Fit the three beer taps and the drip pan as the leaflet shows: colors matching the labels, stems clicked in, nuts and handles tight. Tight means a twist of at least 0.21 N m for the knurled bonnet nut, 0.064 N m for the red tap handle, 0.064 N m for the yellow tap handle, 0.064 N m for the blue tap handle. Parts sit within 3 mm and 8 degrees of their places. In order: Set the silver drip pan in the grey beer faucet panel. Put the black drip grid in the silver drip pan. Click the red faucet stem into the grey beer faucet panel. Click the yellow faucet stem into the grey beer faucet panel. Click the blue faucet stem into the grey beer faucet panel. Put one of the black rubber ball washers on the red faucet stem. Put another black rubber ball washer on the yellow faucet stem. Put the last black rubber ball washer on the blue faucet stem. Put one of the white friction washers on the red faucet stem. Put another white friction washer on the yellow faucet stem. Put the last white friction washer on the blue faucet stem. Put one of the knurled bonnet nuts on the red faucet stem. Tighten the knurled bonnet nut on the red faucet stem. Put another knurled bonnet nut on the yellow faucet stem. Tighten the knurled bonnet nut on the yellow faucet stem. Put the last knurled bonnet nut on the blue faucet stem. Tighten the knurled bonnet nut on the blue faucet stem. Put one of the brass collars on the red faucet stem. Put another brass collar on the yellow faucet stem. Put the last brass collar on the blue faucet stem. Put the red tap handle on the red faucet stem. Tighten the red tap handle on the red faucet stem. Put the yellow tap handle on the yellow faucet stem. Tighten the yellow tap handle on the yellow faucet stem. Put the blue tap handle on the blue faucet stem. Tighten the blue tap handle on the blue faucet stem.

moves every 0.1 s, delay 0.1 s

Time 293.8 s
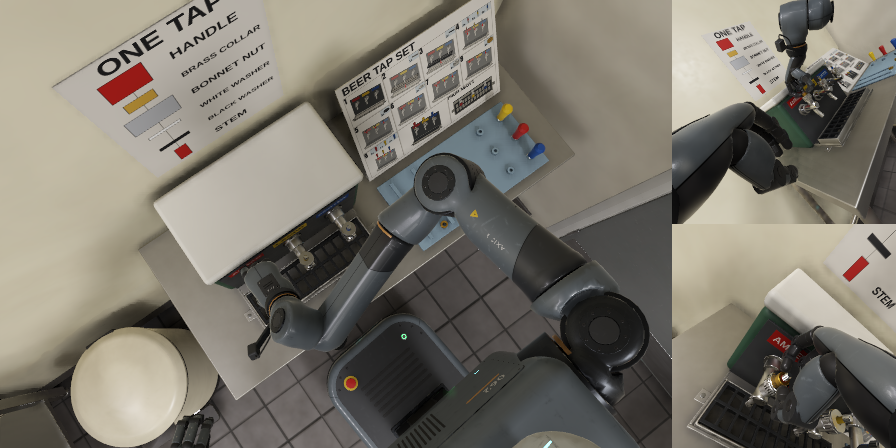C579 R464782271497600502442497582010t517527607i525562608m506545564r486543557e545700303 L436783198505585553494553415022t517473623i525434624m506434625r486434621e499724114

R502482501t500499500i500504500m500498507r500498506
R509478503m500499507r500498507
R519480505m500500506r500499505
R534489510500502500500e522489518
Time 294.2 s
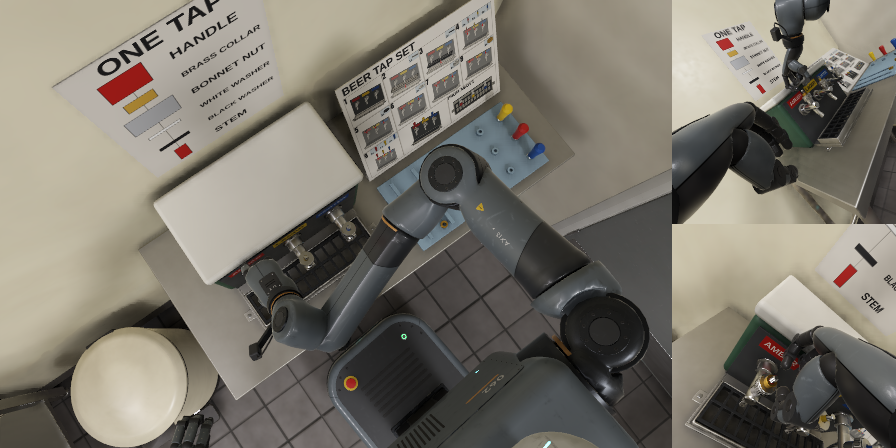C579 R467774271497600502442497582012t517526607i526566609m506543571r487540564e547697306 L435783198505585553494553415022t517473623i525434624m506434625r486434621e499724114

R546497514r500500502e531490521
R552501515500503499500m500500501e536494520
R554503515500503499500e540496518
R553505516499503499500e543496516
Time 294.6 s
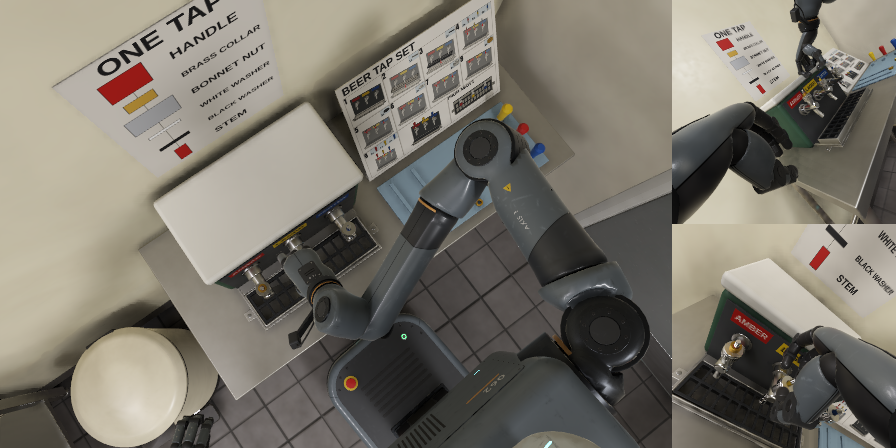C579 R487772276497600502445497584013t517526607i526566609m506544574r487540567e560694314 L436783198505585553494553416022t517473623i525434624m506434625r486434621e499724114

R553507517e544494513
R552510518500502499500e545494510
R550513519500503499500e545494507
R549516520500503499500e546494504
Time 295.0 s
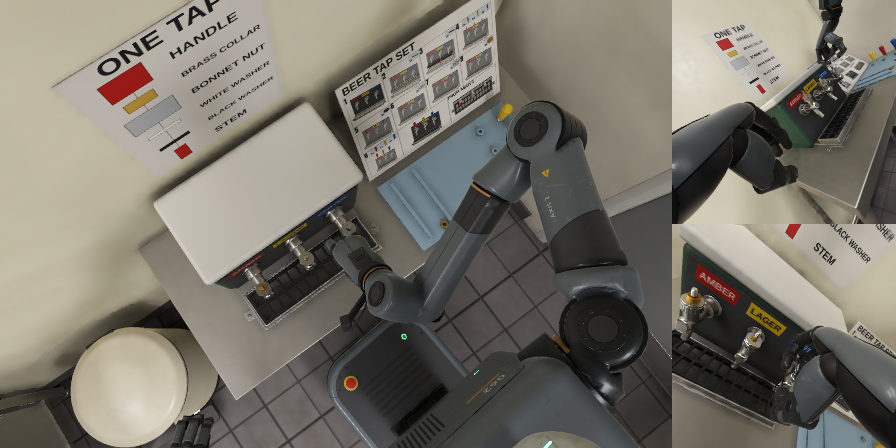C579 R510776284498600502448497585013t517526608i526566609m506544574r487540567e580691320 L435783198505585553494553416022t517473623i525434624m506434625r486434621e499724114

R548518521500502499500e545494500
R547520522499502499500e544492497
R545522522499502499500
R544524523500502500500e544499490
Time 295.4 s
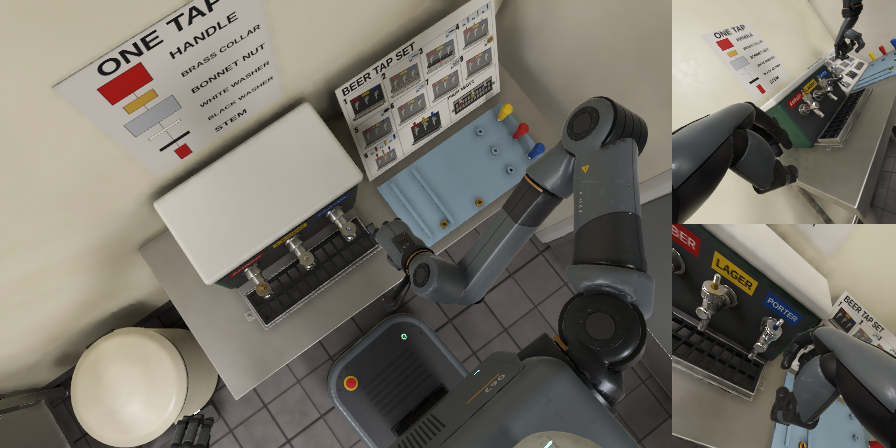C579 R531784293499600501451499587013t517526608i526566609m506544574r487540567e599688320 L436783198505585553494553415022t517473623i525434624m506434625r486434621e499724114

R543526523500502500500e543500488
R543527524500502499500e541500486
R542527524500502499500
R542527524499503500500
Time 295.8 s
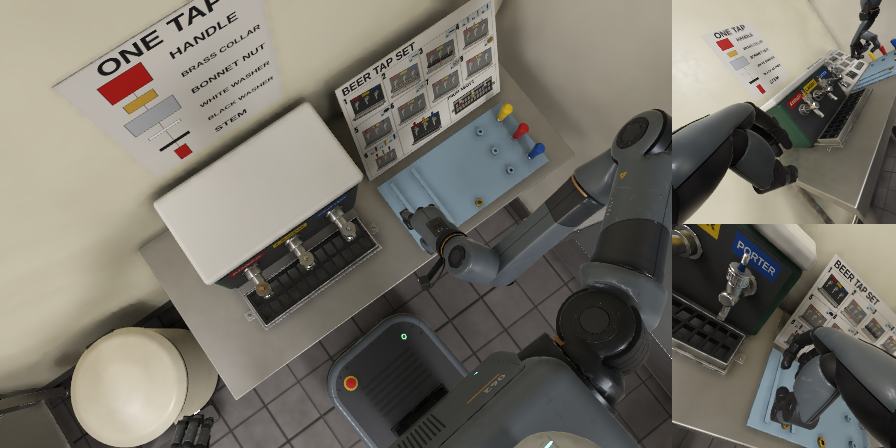C579 R550795302500600501454499589013t517526608i526566609m506544574r487540567e618688315 L436783198505585553494553415022t517473623i525434624m506434625r486434621e499724114

R541527523
R535531520500502500500e514506492
R528534516
R515530509
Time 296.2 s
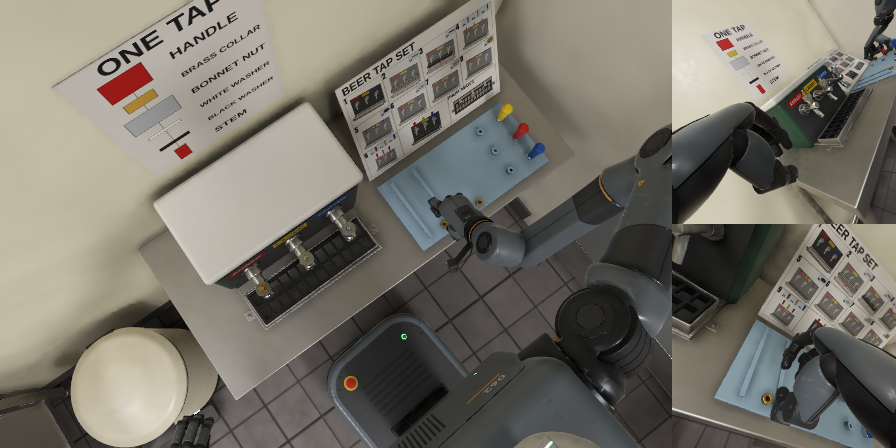C579 R566808311500600500457500590013t517526608i526566609m506544575r487540567e626688310 L436783198505585553494553415022t517473623i525434624m506434625r486434621e499724114

R505522503
R500511500
hold
hold
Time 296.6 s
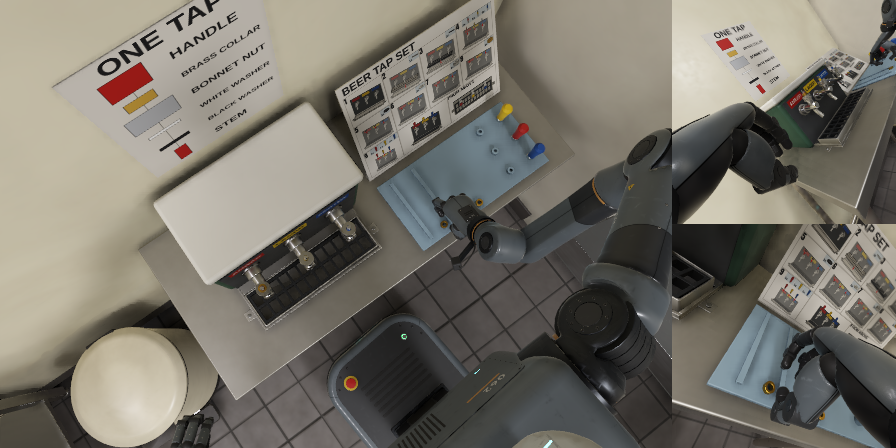C579 R569816313500600500457499590013t517526608i526566609m506544575r487540567e625694310 L435783198505585553494553415022t517473623i525434624m506434625r486434621e499724114

hold
R501508500
R501516501
R500518500
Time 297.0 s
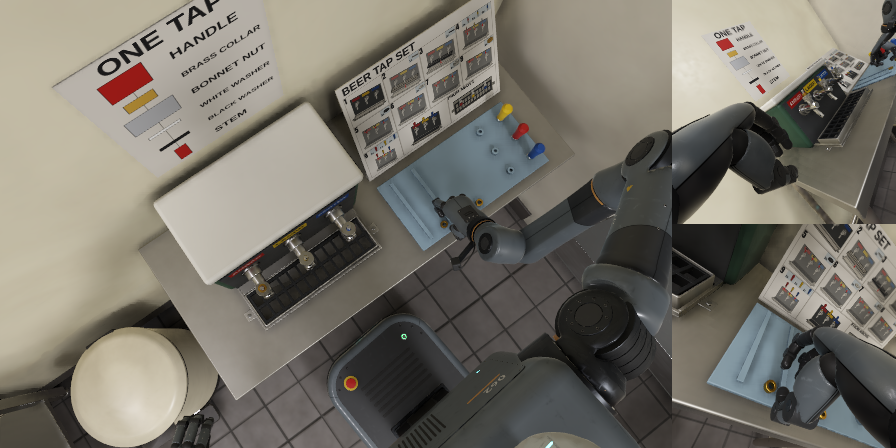C579 R569818313500600500457499590013t517526608i526566609m506544575r487540567e625695310 L436783198504585553494553415022t517473623i525434624m506434625r486434621e499724114

R500515501
R500513500
R500511500
R500507500
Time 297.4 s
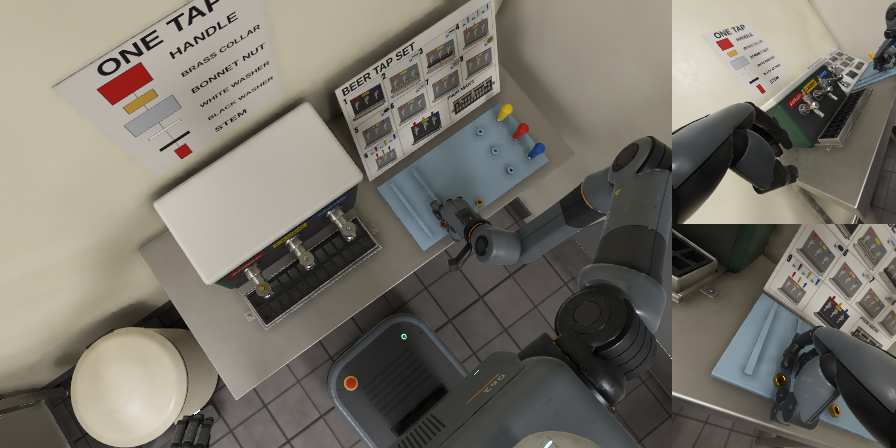C579 R569825313500600500457500590013t517526608i526566609m506544575r487540567e623701309 L436783198505585553494553415022t517473623i525434624m506434625r486434621e499724114

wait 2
Rt501502500i500498500
Rt501505500i500496500
Ri500496500
Ri500496500
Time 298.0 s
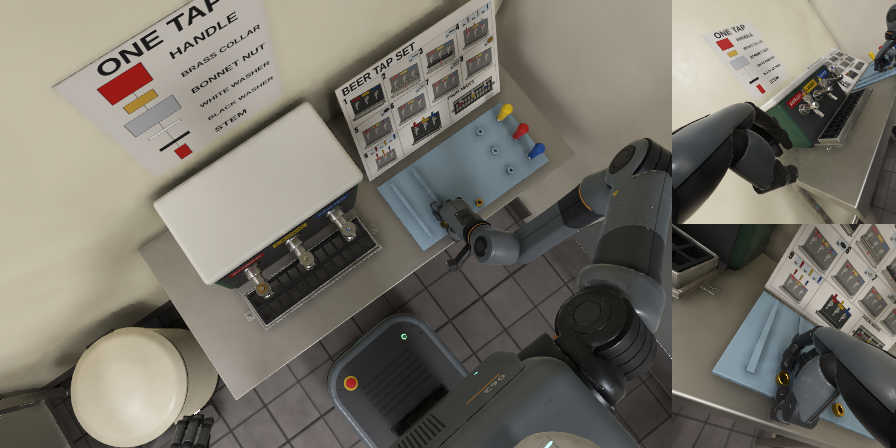C579 R569826313500600500457499590010t517528607i526565609m506544575r487540567e622702309 L436783198505585553494553415022t517473623i525434624m506434625r486434621e499724114

Ri500496500
Rt500501500i500496500
Rt500498500i500499500
Rt500501499i500498499m500500498r500500498
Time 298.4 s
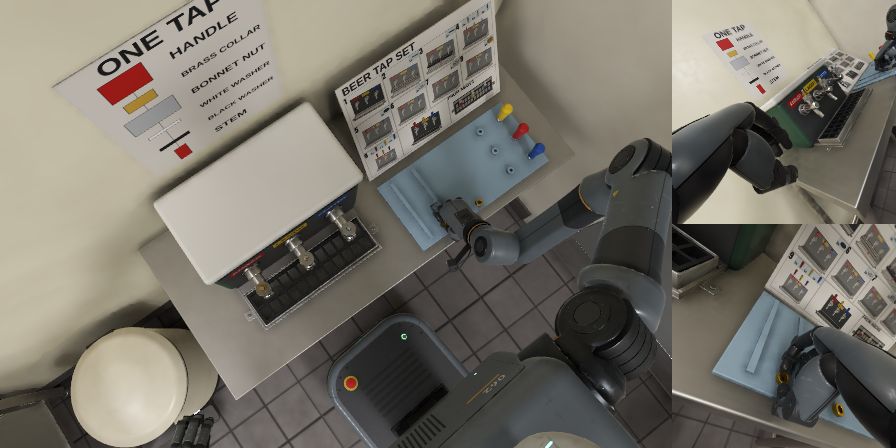C579 R569826313500600500457499590005t518531607i525560609m506544575r487540567e622702309 L436783198505585553494553415022t517473623i525434624m506434625r486434621e499724114

Rt500502499i500498498m500500497r500500497
Rt501504499i500496498m500500497
Rt501504499m500500497r500500497
Rm500500497r500500497
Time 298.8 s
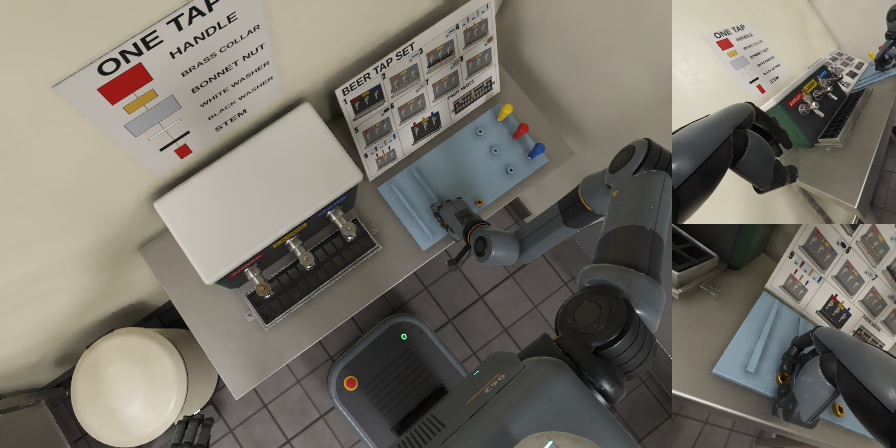C579 R569826313500600500457499590005t517531607i525560608m506544572r487540564e622702309 L436783198505585553494553415022t517473623i525434624m506434625r486434621e499724114

Rm500500497r500500497
R500499500t501505499i500496499m500500497r500500497
R500495500i500495498m500500497r500500497
R500491500t501506498i500494498m500500497e500492503
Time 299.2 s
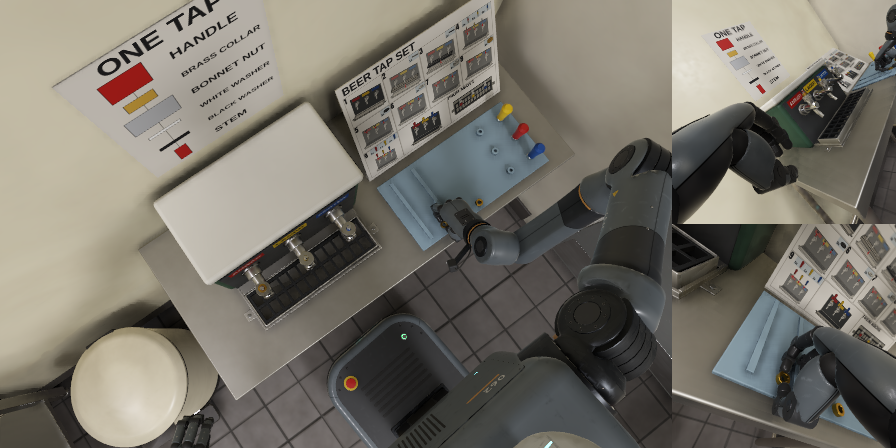C579 R569826313500600500457500590004t517531607i525559608m506544568r487540560e622702309 L436783198505585553494553415022t517473623i525434624m506434625r486434621e499724114

R500487500m500500497r500501498
R499483500
R495475498
R488466496m500501499r500501499
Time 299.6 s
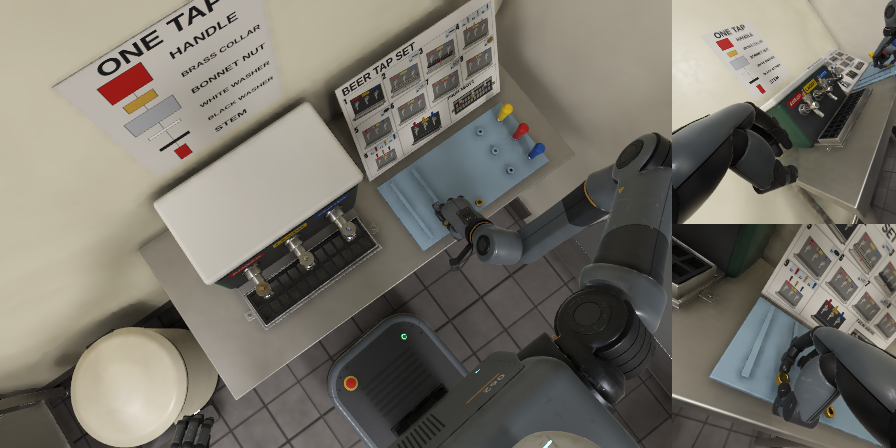C579 R569821313500600500457499590003t517532607i525559609m506544565r487541558e623698310 L435783198505585553494553415022t517473623i525434624m506434625r486434621e499724114

R478463491499499500500e502479503
R470463487500498499500e495485505
R466465485500497499500e493490505
R464465485e491492506
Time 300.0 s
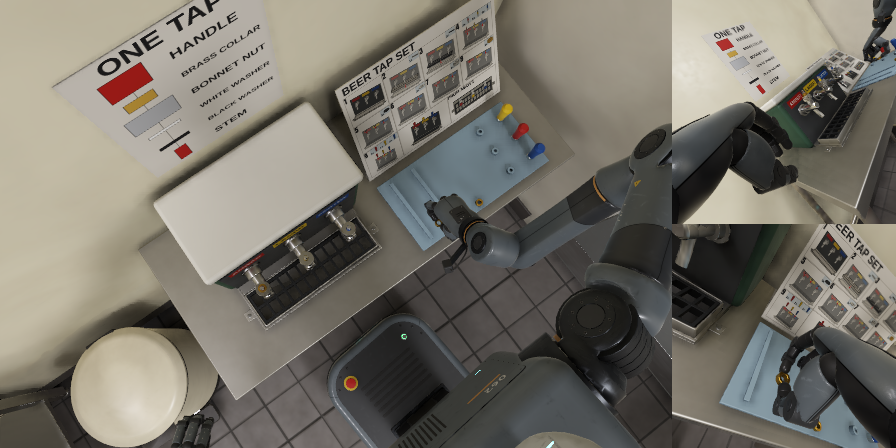C579 R560805309500600500456500590004t517532607i525559609m506545564r487542557e625690311 L436783198504585553494553415022t517473623i525434624m506434625r486434621e499724114

R464465486500498500500e489493507
R465466485500498500500e485497507
R463468485500498500500e482500508
R461470485500497500500e478502509
